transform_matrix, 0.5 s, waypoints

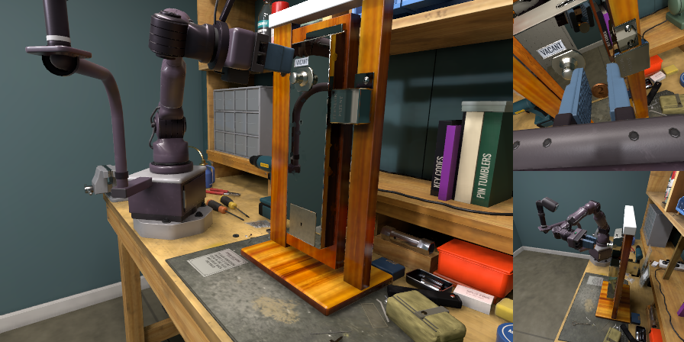R 366 -343 445, 80 59 -11, 57 -81 -15, 20. Camera 428 -892 368, -18 96 -20, 98 18 1
matrix: 0.174 0.570 0.803 0.366 -0.059 -0.808 0.586 -0.343 0.983 -0.149 -0.107 0.445; gripper: 0.020

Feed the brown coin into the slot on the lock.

matrix: -0.038 0.711 0.703 0.368 -0.047 -0.704 0.709 -0.339 0.998 -0.006 0.060 0.508; gripper: 0.015
